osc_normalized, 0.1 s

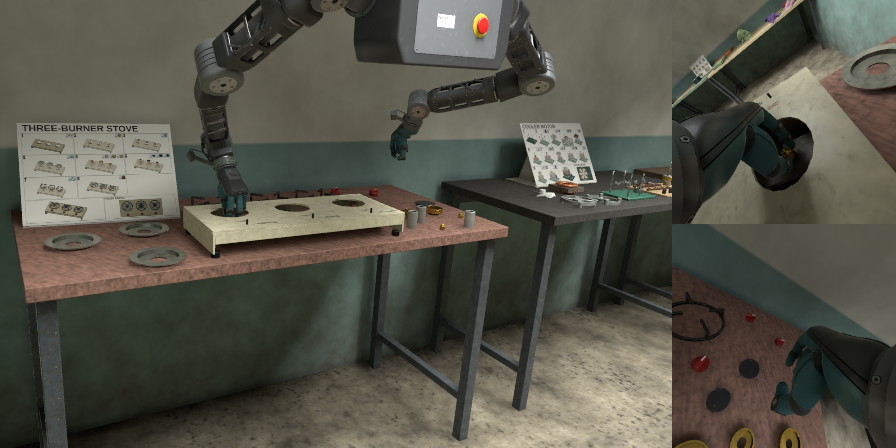R 478 -398 176, -1 0 -100, 93 -38 -1, 16, tips 17 25 106, 17 69 107, 6 43 75, -10 41 66. L 444 241 55, 1 0 -100, 100 2 1, 10, tips 12 -33 124, 27 -58 127, 7 -58 126, -10 -43 55. Base. Camera -932 943 490, 76 -59 -27, -60 -80 6

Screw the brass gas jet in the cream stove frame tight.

[0.000, 0.000, 0.000, 0.000, 0.000, 0.000, 0.67, 0.000, 0.000, 0.000, 0.000, 0.000, 0.000, 0.000, 0.000, 0.000, 0.000, 0.000, 0.000, 0.000, 0.000, 0.000, 0.000, 0.000, 0.000, 0.48, 0.006, -0.013, 0.000, -0.001, -0.015, -0.001, 0.002, -0.009, 0.000, 0.000, 0.000, 0.013, 0.000, 0.000, 0.000]
